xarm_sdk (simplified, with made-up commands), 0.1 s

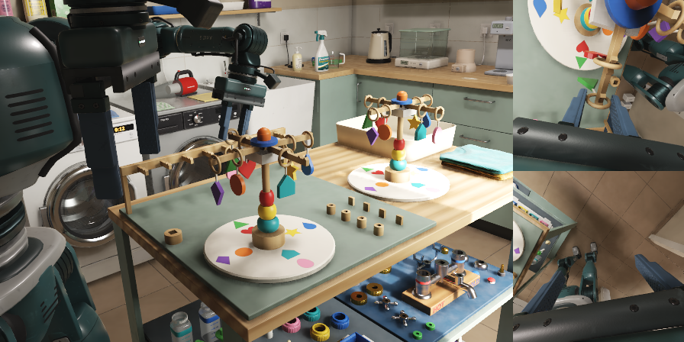R 339 -271 1237, 0 0 -100, 0 -100 0, 110. L 357 327 1093, -23 -18 -96, -74 -61 29, 37. Base. Camera 489 -680 1372, -8 94 -34, 100 6 -5
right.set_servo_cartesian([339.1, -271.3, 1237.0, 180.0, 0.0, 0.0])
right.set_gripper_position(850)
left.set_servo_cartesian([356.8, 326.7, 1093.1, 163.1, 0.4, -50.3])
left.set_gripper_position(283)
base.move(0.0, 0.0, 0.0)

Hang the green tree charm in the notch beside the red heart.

right.set_servo_cartesian([339.3, -271.0, 1236.9, 180.0, 0.0, 0.0])
left.set_servo_cartesian([359.1, 323.3, 1088.1, 163.2, 0.2, -50.3])
left.set_gripper_position(238)
base.move(0.1, -0.1, 0.0)
